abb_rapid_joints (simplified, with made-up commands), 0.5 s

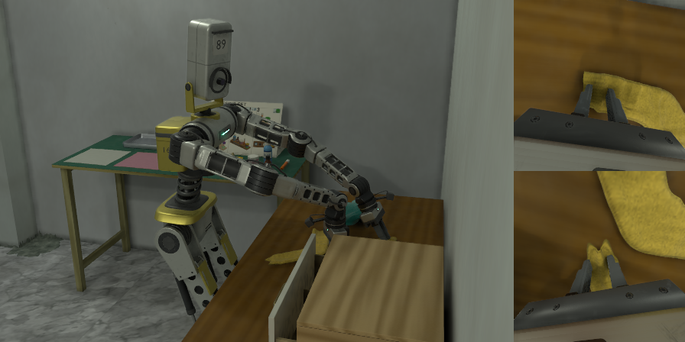R joints 80 19 -108 65 90 -66 21, 525 -123 794, 0 0 -100, -44 90 0, 29. L joints 75 0 -112 29 85 -39 -149, 677 72 797, 50 -8 -87, -16 -99 0, 26. Torso joints 422. Base. Camera 771 -1833 1679, -27 91 -32, 96 28 -2
T_ROB_R: MoveAbsJ [79.8,19.4,-108.3,65.2,89.8,-66.2,21.2], v10, fine, tool0;
T_ROB_R: g_MoveTo 29.1;
T_ROB_L: MoveAbsJ [74.7,-0.1,-111.6,29.2,84.9,-39.0,-149.2], v10, fine, tool0;
T_ROB_L: g_MoveTo 26.0;
Set_torso [421.7];
Set_base [0.0,0.0,0.0];

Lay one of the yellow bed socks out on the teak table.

T_ROB_R: MoveAbsJ [79.4,19.7,-108.5,65.4,89.7,-66.1,21.3], v10, fine, tool0;
T_ROB_R: g_MoveTo 8.1;
T_ROB_L: MoveAbsJ [74.1,-2.2,-111.2,27.3,84.8,-39.3,-149.0], v30, fine, tool0;
T_ROB_L: g_MoveTo 3.4;
Set_base [-0.2,0.0,0.0];
